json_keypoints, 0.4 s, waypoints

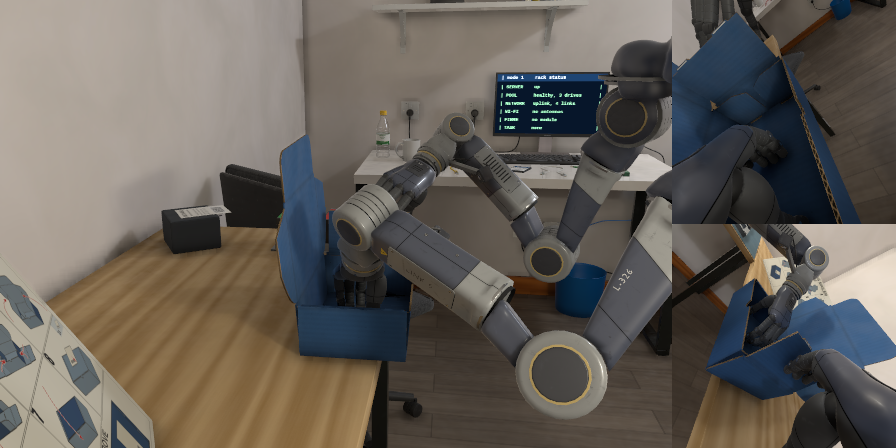R 492 -192 910, 46 12 -88, 25 93 26, 96, tips 15 -20 119, 21 103 125, 4 105 125, -12 105 121, -28 101 104. L 502 34 817, 1 0 -100, -19 98 0, 71, tips 15 -4 125, 21 -89 125, 4 -90 125, -12 -93 122, -28 -93 107. Base. Camera 391 929 1238, 17 -95 -27, -98 -17 -1
{"right": {"points": [436.6, -206.7, 1015.5, 477.6, -245.9, 894.9, 506.3, -137.7, 925.2], "thumb": [15.3, -19.6, 118.9], "index": [20.9, 103.3, 124.8], "middle": [4.1, 104.7, 124.8], "ring": [-12.4, 104.5, 121.1], "little": [-28.2, 101.0, 103.8]}, "left": {"points": [500.9, 34.1, 936.9, 493.3, 78.5, 816.7, 511.0, -10.7, 817.0], "thumb": [14.6, -3.7, 124.5], "index": [20.9, -89.5, 125.4], "middle": [4.3, -89.9, 124.9], "ring": [-12.2, -92.5, 121.7], "little": [-27.7, -93.3, 107.2]}, "base": [0.0, 0.0, 0.000]}

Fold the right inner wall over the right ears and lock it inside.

{"right": {"points": [464.5, -153.4, 1015.5, 515.0, -189.5, 902.3, 519.3, -94.9, 914.3], "thumb": [15.2, -3.6, 124.4], "index": [20.7, 82.5, 125.2], "middle": [4.1, 84.6, 125.0], "ring": [-12.4, 85.3, 121.6], "little": [-27.1, 92.3, 108.0]}, "left": {"points": [500.3, 35.5, 927.3, 491.6, 81.4, 807.6, 509.3, -9.1, 807.1], "thumb": [14.9, -4.4, 124.7], "index": [20.5, -90.2, 125.4], "middle": [4.3, -90.7, 124.8], "ring": [-12.2, -92.2, 121.1], "little": [-27.5, -93.1, 107.7]}, "base": [0.1, 0.1, 0.000]}
